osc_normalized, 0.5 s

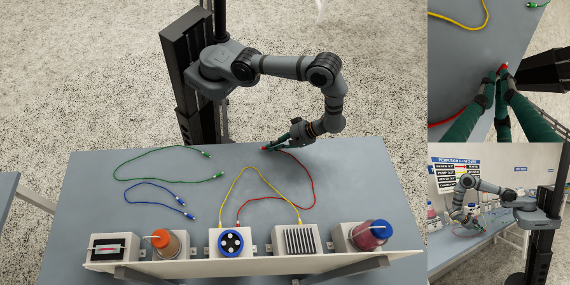R 417 -51 38, -55 -41 -72, -58 -43 69, 10. Base. Camera 668 -635 1122, -37 35 -86, 74 67 -5

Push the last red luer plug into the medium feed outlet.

[0.444, -0.055, 0.154, 0.000, -0.068, 0.549, 1.00, 0.000, 0.000, 0.000]
